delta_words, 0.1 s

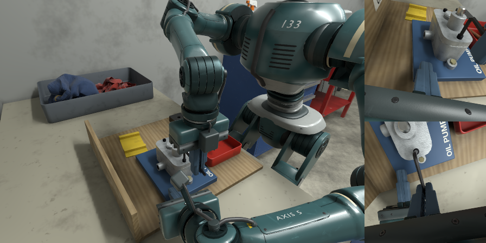R 37 319 338, 2 100 0, 89 -1 46, 4. L -17 390 327, -33 44 84, 93 2 36, 0. Base. Camera 432, 0 51 86, 100 -1 0

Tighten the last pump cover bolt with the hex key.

R left 1 up 5 near 2 tipaway 0 close 3 L right 3 down 20 tipnear 2 tipright 2 open 1 B500500500
